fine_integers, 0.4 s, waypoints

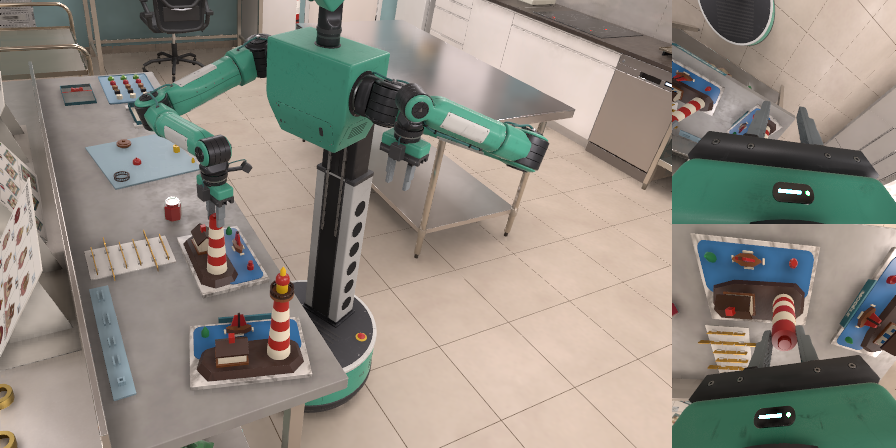R 543 45 207, 0 1 -100, 17 99 1, 34. L 306 451 411, 0 -2 -100, 1 100 -2, 40. Base. Camera 1384 1017 1085, -68 -47 -56, -62 78 10
54272,4542,20727,2649,31293,190,3427,30596,45106,41050,-151,-31382,313,3995,0,0,0

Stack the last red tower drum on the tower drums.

54233,4503,20434,2639,31307,164,4827,30607,45099,41040,-149,-31385,295,3995,0,4,1
